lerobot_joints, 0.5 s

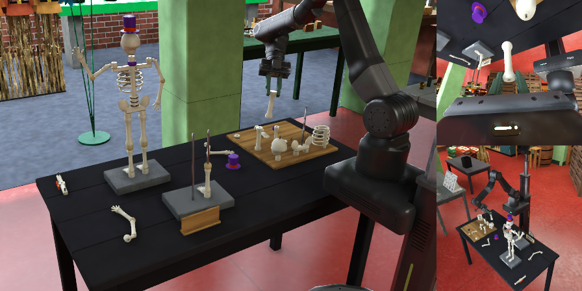R joints -2 45 71 28 98 -151, 504 64 290, -53 44 -73, -56 -83 -10, 26. Torso joints 524. Base. Camera -631 1096 814, 74 -52 -44, -56 -83 3
{"j1.pos": -2.3, "j2.pos": 45.1, "j3.pos": 70.8, "j4.pos": 28.0, "j5.pos": 98.0, "j6.pos": -150.8, "grip.pos": 24, "t1.pos": 523.7, "forward.pos": 0.0, "left.pos": 0.0, "turn_left.pos": 0.0}

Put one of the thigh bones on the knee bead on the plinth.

{"j1.pos": -13.3, "j2.pos": 37.4, "j3.pos": 74.8, "j4.pos": 35.9, "j5.pos": 95.2, "j6.pos": -139.0, "grip.pos": 0, "t1.pos": 523.8, "forward.pos": 0.0, "left.pos": 0.2, "turn_left.pos": 0.0}
